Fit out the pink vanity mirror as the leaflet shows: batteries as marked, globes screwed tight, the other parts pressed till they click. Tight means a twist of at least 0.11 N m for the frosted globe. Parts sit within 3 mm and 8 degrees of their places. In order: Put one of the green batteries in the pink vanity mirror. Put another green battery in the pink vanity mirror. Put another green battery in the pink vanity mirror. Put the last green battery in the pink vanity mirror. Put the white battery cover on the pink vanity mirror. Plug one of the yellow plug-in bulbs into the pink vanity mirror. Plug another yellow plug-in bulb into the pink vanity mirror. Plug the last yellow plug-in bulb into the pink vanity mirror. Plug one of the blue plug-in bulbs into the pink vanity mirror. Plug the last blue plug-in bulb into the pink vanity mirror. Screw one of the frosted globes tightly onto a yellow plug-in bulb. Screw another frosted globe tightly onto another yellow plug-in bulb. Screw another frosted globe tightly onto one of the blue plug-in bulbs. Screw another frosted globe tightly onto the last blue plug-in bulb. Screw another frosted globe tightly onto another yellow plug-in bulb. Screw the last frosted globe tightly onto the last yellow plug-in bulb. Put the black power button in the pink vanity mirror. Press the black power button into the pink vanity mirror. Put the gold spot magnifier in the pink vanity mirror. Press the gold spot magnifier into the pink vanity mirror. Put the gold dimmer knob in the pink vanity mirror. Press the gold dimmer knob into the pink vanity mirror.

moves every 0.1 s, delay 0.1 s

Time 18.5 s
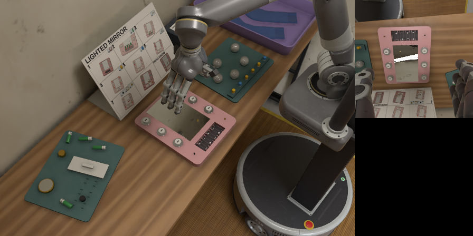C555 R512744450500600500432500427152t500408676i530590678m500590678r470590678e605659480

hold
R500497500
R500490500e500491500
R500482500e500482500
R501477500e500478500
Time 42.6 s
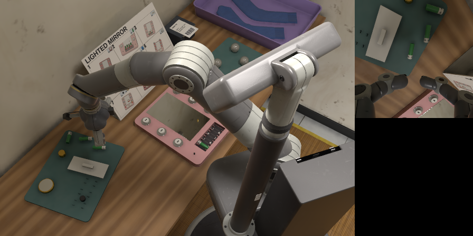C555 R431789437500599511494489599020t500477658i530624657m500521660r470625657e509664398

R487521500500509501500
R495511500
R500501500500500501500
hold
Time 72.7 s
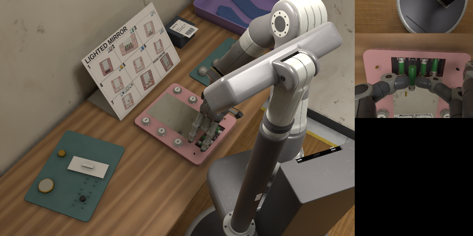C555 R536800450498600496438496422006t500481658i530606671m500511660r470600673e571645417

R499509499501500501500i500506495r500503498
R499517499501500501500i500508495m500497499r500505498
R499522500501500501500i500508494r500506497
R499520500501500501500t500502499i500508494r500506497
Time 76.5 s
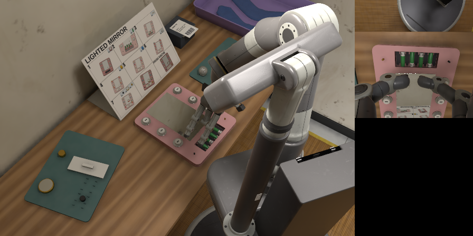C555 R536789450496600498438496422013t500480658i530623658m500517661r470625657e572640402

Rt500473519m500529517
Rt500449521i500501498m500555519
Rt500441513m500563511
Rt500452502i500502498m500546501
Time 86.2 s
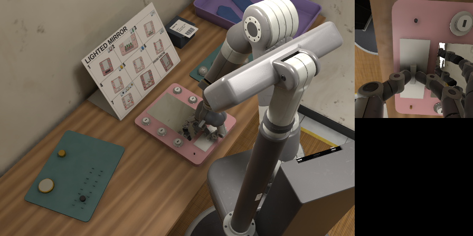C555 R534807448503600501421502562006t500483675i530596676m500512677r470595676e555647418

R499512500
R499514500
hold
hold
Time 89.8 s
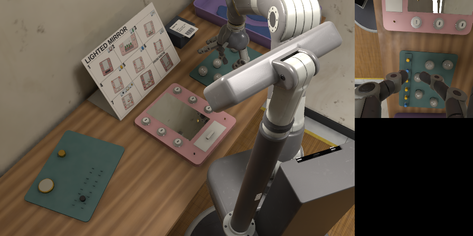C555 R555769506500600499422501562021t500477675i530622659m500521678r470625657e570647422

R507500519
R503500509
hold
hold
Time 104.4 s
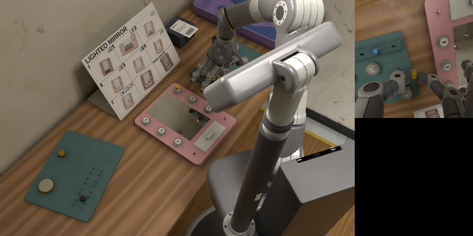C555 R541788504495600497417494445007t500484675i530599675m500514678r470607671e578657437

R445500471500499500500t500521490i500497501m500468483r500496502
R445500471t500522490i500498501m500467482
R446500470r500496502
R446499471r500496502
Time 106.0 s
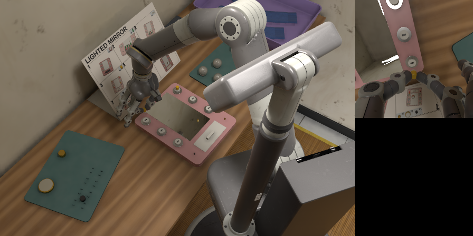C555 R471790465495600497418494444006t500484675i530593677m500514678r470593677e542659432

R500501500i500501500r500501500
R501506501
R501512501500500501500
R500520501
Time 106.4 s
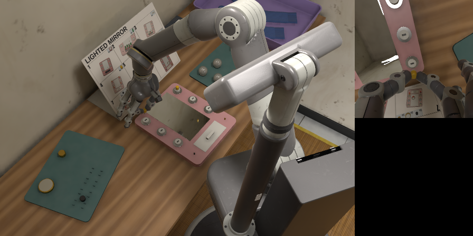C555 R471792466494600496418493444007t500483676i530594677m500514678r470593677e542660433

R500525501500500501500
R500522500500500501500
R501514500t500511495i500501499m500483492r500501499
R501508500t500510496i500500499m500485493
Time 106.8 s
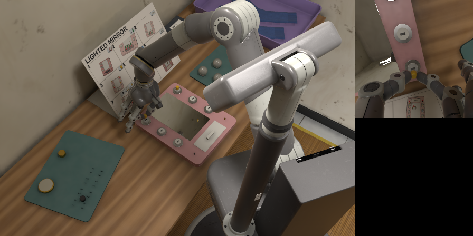C555 R470801466493600496418492444007t500483676i530594677m500514678r470593677e539664437

R500506500
R499506500
R500505500i500501500
R500506500
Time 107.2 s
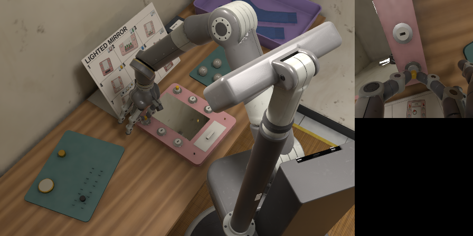C555 R470804466493600496418492444007t500484675i530594676m500514678r470594676e538665438

R500507500
R500509500t500512495m500481492
R500512499t500513494m500477490
R500513499t500515493m500474488
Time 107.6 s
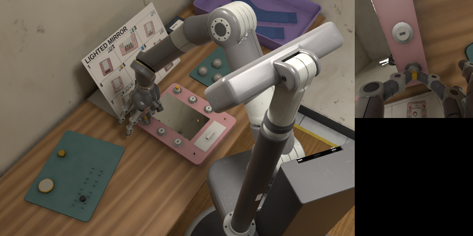C555 R471806466493600497418492444007t500485675i530595676m500515677r470594676e538666439

R500514499t500517492m500471486
Rt500519491m500468484
Rt500520491m500467483
R501509499m500467484
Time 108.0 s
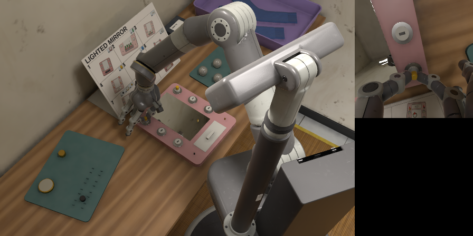C555 R470806466492600497418492444006t500485674i530595676m500514676r470594676e537667439

R501505499
R501501499
R500499500
R500499500
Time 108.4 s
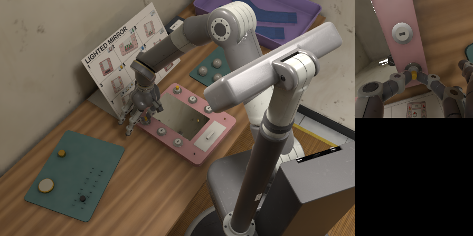C555 R470806466493600497418492444006t500484674i530595676m500514677r470594676e538666438

hold
R501499500t500517493i500498501m500474488r500499501
Rt500511496i500496502m500482493r500497502
Rt500507498i500498501m500489496r500498501
Rt500502499i500501500m500496498r500500499
R501499500t500500499i500503499m500500499r500502499
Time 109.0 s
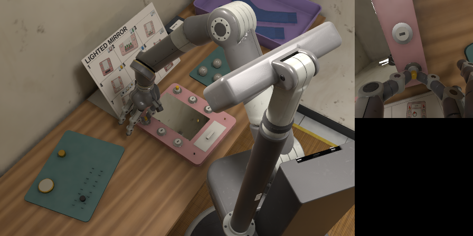C555 R470805466493600496418492444008t500483675i530593677m500515678r470592677e538666438

Rt500498499i500502499m500501499
Rt500497499m500502499
Rt500497500m500502500
hold
hold
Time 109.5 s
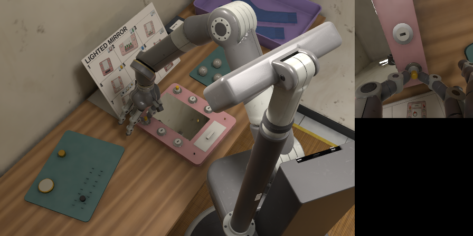C555 R471805466493600496418492444014t500481674i530594676m500518677r470595676e538666438

R499497500i500506497m500501500r500505497
R499492500t500498501i500517491m500502500r500517491
R500481500t500497501i500520488m500503500r500520489
R502471500t500497501i500516490m500502501r500519488
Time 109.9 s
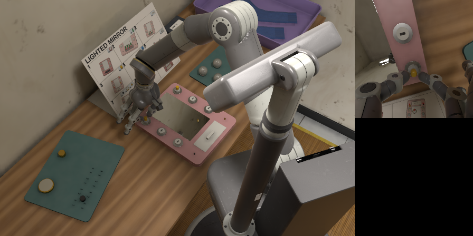C555 R470802466493600496418492444016t500479675i530605672m500519677r470605671e539665438

R506466503500502500500i500515489r500514489
R513468508500504500500i500511492m500501501r500510492
R523480514500506500500i500508494
R534494520499509499500r500504497
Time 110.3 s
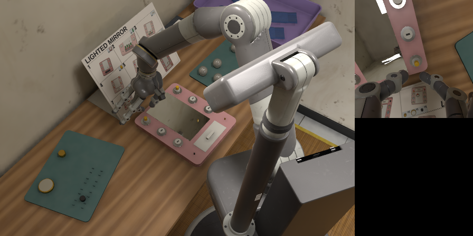C555 R475788468492600497416492447021t500477675i530623659m500521678r470623659e545658432

R544501525499511499500
R550501529500513500500
R552499530500513500500
R553500530500513499500
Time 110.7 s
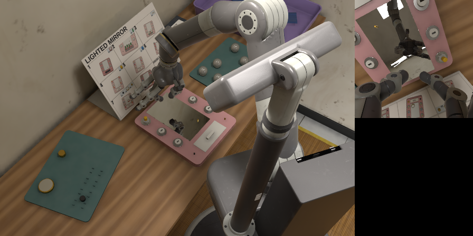C555 R494788480492600498407492463021t500477675i530624657m500521678r470625657e554655431

R552501530500514499500
R553500531500514499500
R553500531500514500500
R553500530500514500500
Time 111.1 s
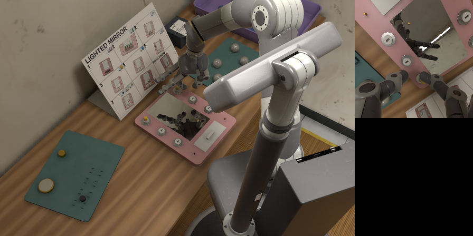C555 R518788494492600500402493483021t500477675i530624657m500521678r470625657e564654432

R552500530500513499500
R552500530500513499500
R552500530500514499500
R553500531500514499500
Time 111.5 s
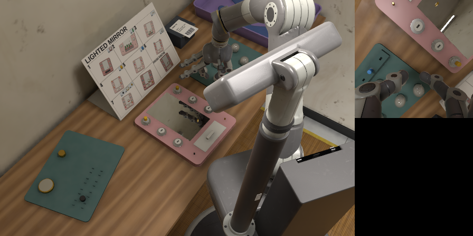C555 R544788509493600501400493507021t500477675i530624657m500521678r470625657e574656436

R552500530500513499500
R553500530500513500500
R553500530500514500500
R551500530500514499500
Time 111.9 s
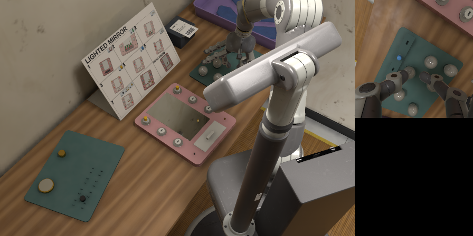C555 R564788521493600501403493525021t500477675i530624657m500521678r470625657e580659440

R545500526500512499500
R537501522501510500500
R527507515501507500500
R517512510500504499500
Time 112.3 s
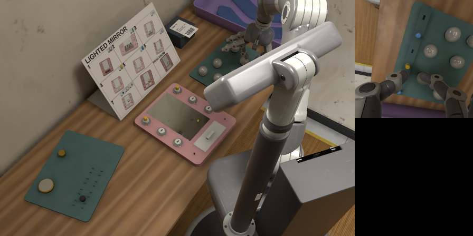C555 R583788532494600503409493541021t500477675i530624657m500521678r470625657e586665446

R507509505
hold
R500499499501500500500
hold
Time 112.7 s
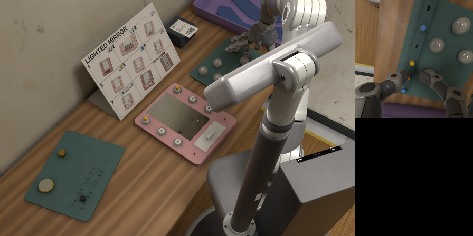C555 R586792533495600502410494543021t500477675i530624657m500521678r470625657e588669449

R500501500
R499507500
R499515500
R500526500
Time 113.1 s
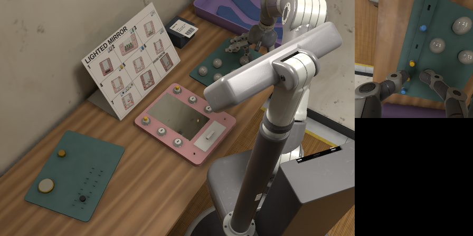C555 R586794533494600503410494543021t500477675i530624657m500521678r470625657e588669449

R501533500
R500528500501500500500
R500519500t500503501m500495500
R500513499t500504501m500494500
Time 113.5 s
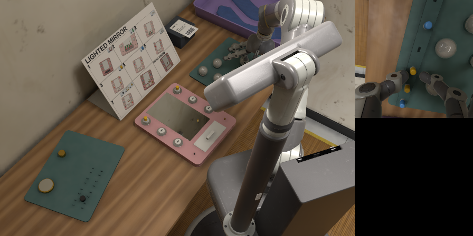C555 R586806534494600503410494543021t500477675i530624657m500521678r470625657e589675454

R500509500t500505500
Rt500506500m500494500
Rt500506500m500494500
R500500500t500501499m500498499
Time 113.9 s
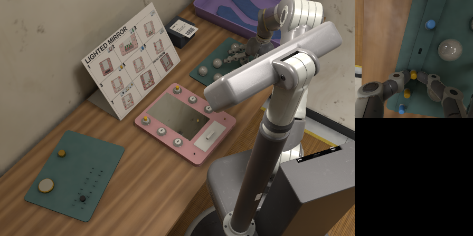C555 R586809533494600503410494543010t500482676i530624657m500516679r470625657e589676455

Rt500509496i500498502m500485493r500498502
Rt500517491i500495505m500473485r500494505
Rt500523488i500493506m500465480r500491508
Rt500522489i500492507m500466481r500492507
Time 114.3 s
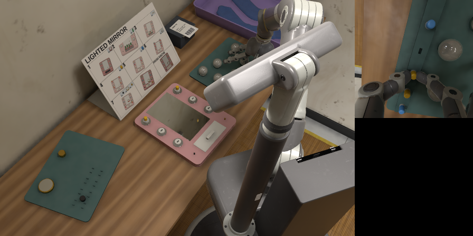C555 R586809533494600503410494543007t500484675i530621660m500514677r470621660e589677456

R500497500i500492506r500492506
R500491500i500492506r500492506
R500477500i500493505r500494504
R499463499
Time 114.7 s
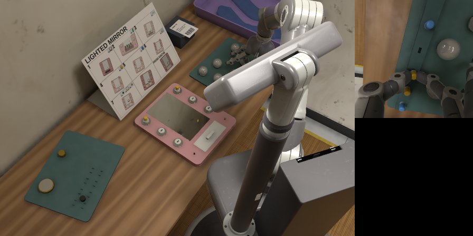C555 R586804534494600503410493543006t500484675i530608670m500514677r470608670e589674453

R495456495
R490459490
R483475482r500503498
R475492474
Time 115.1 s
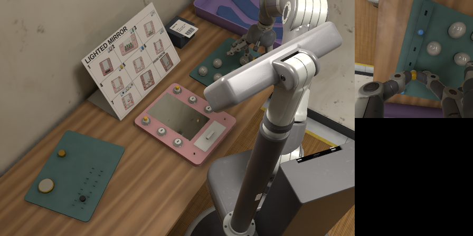C555 R583789530494600504410493543006t500484675i530606671m500514677r470604673e587666447

R467500467
R462500462
R460499459499499500500
R461500459
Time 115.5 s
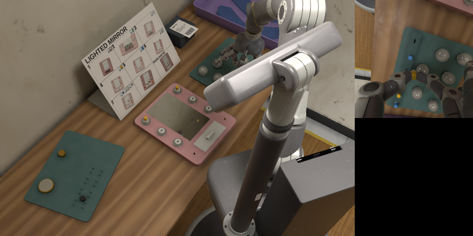C555 R566788513495600504410494543006t500484675i530606671m500514677r470604673e579655435

R461500459
R461500459
R460500460
R461500461500499500500
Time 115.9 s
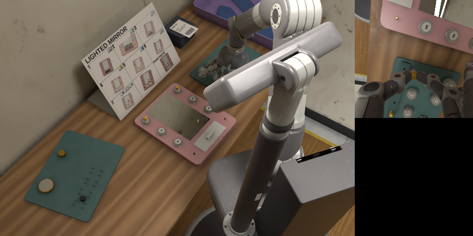C555 R551788497495600503410494543006t500484675i530606671m500514677r470604673e573650428

R466500465
R472500470
R480503479
R487506487
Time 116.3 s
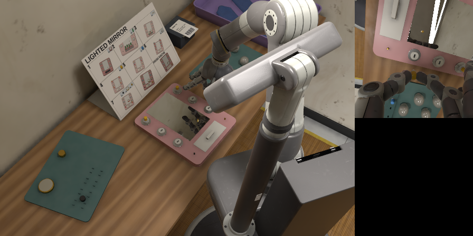C555 R537788482495600504409494542006t500484675i530606671m500514677r470604673e567646419

R494505494
hold
R500500500
hold
R500501500
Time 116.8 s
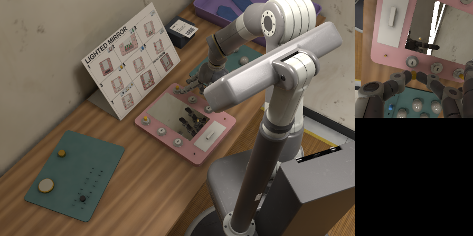C555 R534790480495600503409494542006t500484675i530606671m500514677r470604673e566646419

R500506500500499501500
R500512500
R501520501
R500525501500500501500
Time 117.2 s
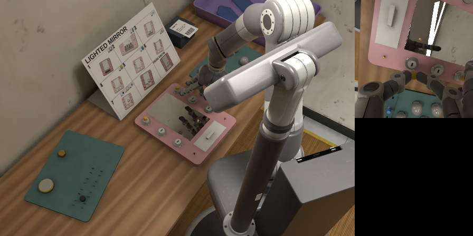C555 R534794480494600503409493541006t500484675i530606671m500514677r470605673e566647421

R500522500
R501514500
R500509500
R500507500
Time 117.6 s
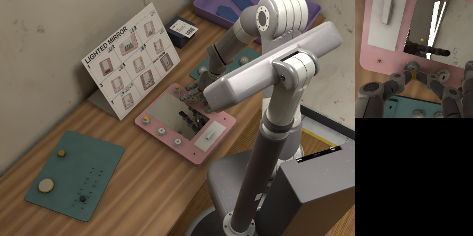C555 R534802480493600503409492541006t500484675i530606671m500514677r470605673e565651428

R500505500
R500505500
R500506500
R500508500
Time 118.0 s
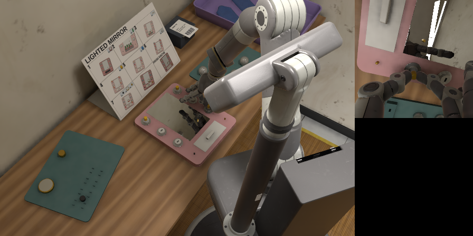C555 R534805480493600503409492541006t500484675i530606671m500514677r470605672e564653431

R500508500501500500500
R500511500
R499513500
R499514500
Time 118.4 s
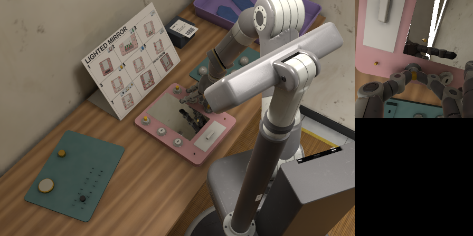C555 R534806480493600504409492541006t500485674i530606671m500514677r470605672e564653431

hold
hold
R500509500
R500505499
R500501500
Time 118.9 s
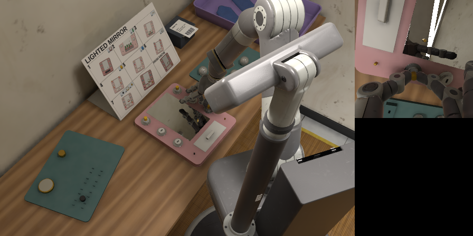C555 R534806480493600504409492541006t500484674i530606671m500513676r470605672e564653432

R500499500
R500499500
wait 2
R500499500t500511496i500501499m500482493r500502499
Rt500500499i500501500m500499500r500501500
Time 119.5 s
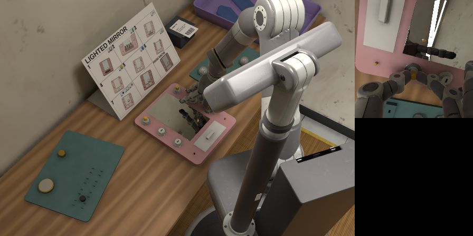C555 R534805480493600504409492541006t500483675i530606671m500513677r470605672e564653431

R500499500t500499500i500501500m500501500
Rt500498500m500502500
Rt500497499m500503499
Rt500497500i500501499m500503500r500502499
Rm500503500
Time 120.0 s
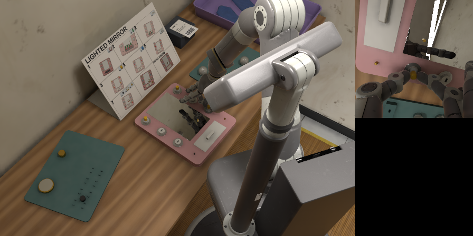C555 R534805480493600504409492541013t500480675i530606672m500516677r470604673e564653431

R500499500i500508494m500503501r500509494
R500497500t500498501i500515489m500503501r500513491
R500493500i500514490r500512491
R500481499t500498501i500511492r500510492
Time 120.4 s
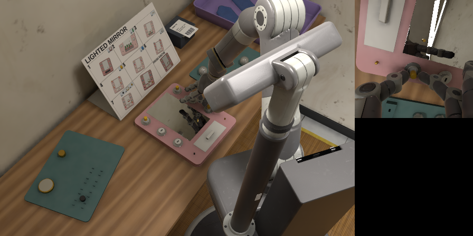C555 R534804480493600504409492541018t500478675i530607671m500519678r470612668e564652430

R501470500i500513489m500501500r500509492
R505465504500501500500i500509492m500501500
R510468510499504500500i500505496
R517481519499508500500i500505496r500505496
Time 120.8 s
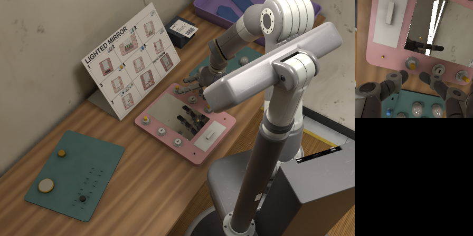C555 R535793481493600505410492542020t500477676i530620661m500521678r470620661e567647421

R525494527499511500500
R532501534499513500500
R537501539499515500500r500504496
R539500541500516499500
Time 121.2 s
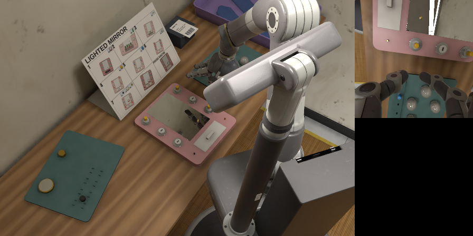C555 R546788492494600504417492555021t500477676i530624658m500521678r470622659e570648423

R539500541500517499500
R539500541500517500500r500504496
R539500541500516500500r500503497
R539500540501516499500
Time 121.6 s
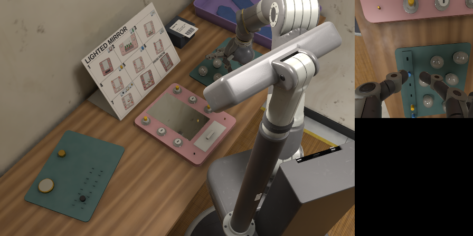C555 R563788510495600505434493575021t500477676i530625657m500521678r470622660e574654433

R539500540501516499500
R538500541500516500500
R538501540500516500500
R534501535501514499500r500503497
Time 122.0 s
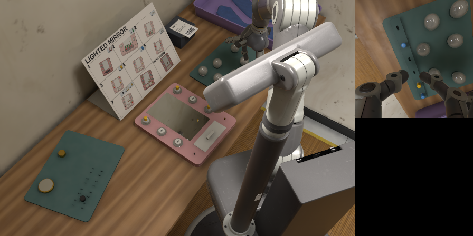C555 R580788528496600505454494589021t500477676i530625657m500521678r470621660e579662444

R528501529501511499500
R519506521501508500500
R513512513501505500500r500503497
R506509506
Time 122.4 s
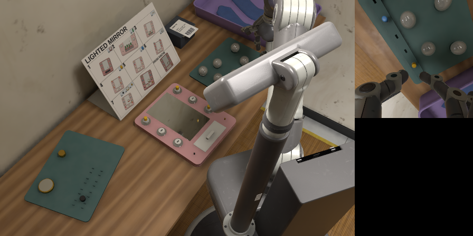C555 R592789541498600505471494596021t500477676i530625657m500521678r470620661e582672453

Rr500503497
Rr500503497
Rr500503497
R499501500r500503497
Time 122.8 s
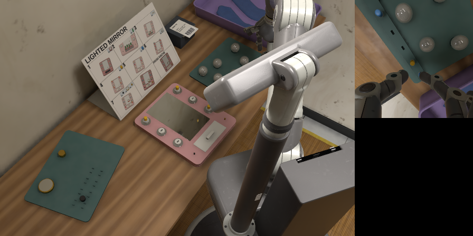C555 R594792543498600506473494596021t500477676i530625657m500521678r470618663e583673454

R499507500500501500500
R499515500
R500525500
R500532500
